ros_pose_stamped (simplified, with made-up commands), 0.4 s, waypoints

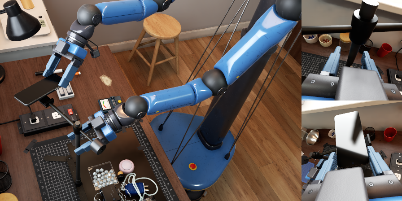R 829 98 1178, 62 45 -64, 39 -89 -26, 72. L 815 267 1046, 91 7 -41, 7 -100 0, 50. Camera 982 854 1975, -38 -55 -75, -90 41 16
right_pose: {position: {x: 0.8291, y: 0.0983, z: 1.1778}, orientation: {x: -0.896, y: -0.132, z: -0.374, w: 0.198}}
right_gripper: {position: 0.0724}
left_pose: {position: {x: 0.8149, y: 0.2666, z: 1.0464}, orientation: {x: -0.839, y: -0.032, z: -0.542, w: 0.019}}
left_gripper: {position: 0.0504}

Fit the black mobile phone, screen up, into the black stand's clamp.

right_pose: {position: {x: 0.8270, y: 0.0977, z: 1.1536}, orientation: {x: -0.895, y: -0.132, z: -0.377, w: 0.198}}
right_gripper: {position: 0.0624}
left_pose: {position: {x: 0.8145, y: 0.2671, z: 1.0469}, orientation: {x: -0.840, y: -0.032, z: -0.542, w: 0.019}}
left_gripper: {position: 0.0000}
